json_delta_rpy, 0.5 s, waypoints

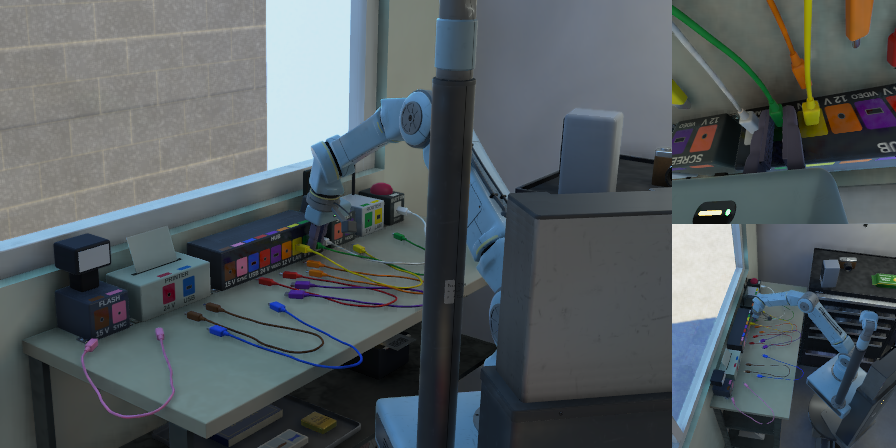R 685 236 43, 18 16 -97, -66 75 0, 11. Base. Camera -1134 525 651, 94 -17 -29, -18 -98 1

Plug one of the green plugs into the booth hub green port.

{"arm": {"position": {"x": 9.0, "y": 12.3, "z": 0.1}, "rotation": {"roll": 0.2, "pitch": -0.4, "yaw": 0.2}, "grip": 0.01}}
